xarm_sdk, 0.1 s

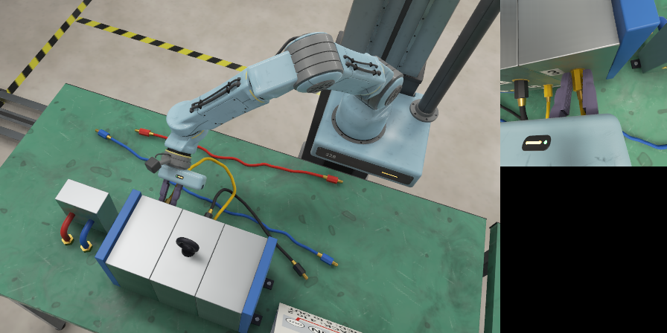R 575 -392 137, 83 1 -56, 1 -100 -1, 17. Base. Camera 965 -98 1069, -51 -13 -85, -34 94 6
arm.set_servo_cartesian([575.0, -391.5, 136.7, -179.1, -56.0, -0.2])
arm.set_gripper_position(199)
base.move(0.0, 0.0, 0.0)

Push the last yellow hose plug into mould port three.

arm.set_servo_cartesian([574.0, -391.6, 136.8, -179.1, -55.9, -0.2])
arm.set_gripper_position(355)
base.move(0.0, -0.2, 0.0)
